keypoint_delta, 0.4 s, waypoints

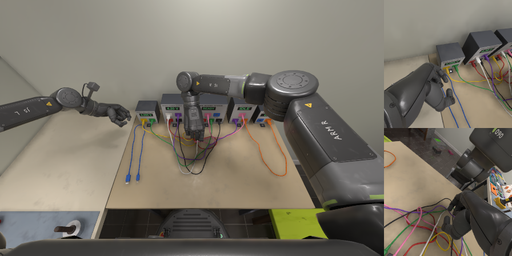R 32 480 336, 8 100 2, 11 1 -99, 5, tips 18 32 107, 18 62 108, 7 43 74, -10 40 66, -22 39 59. L -284 473 396, 60 74 -29, -4 -34 -94, 8, tips 18 -30 107, 18 -64 108, 7 -43 74, -10 -40 66, -21 -39 59. Base. Head 0 50. Camera 1384, 0 79 61, 100 0 0

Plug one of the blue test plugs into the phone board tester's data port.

R425513473513500481492499492t500500500i500500499m500500500r500500500l501500500 L500500500500500500500500500t500501500i499499500m500500499r500500500l500500500
